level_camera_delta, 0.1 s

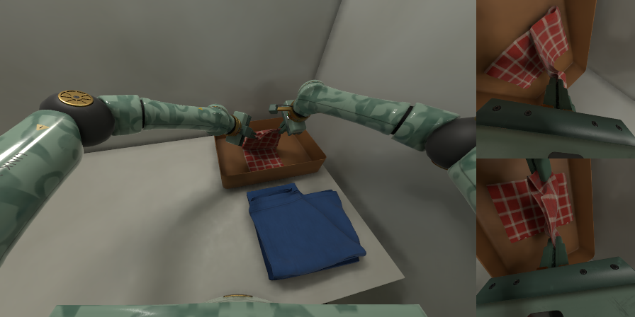R 173 404 506, -15 89 43, -19 -45 87, 3. L 58 417 493, 59 66 46, 31 -71 63, 2. Base. Head 0 49. Camera 554, 0 75 66, 100 0 0

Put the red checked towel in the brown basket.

R502524488495500499497 L502522491495501499499
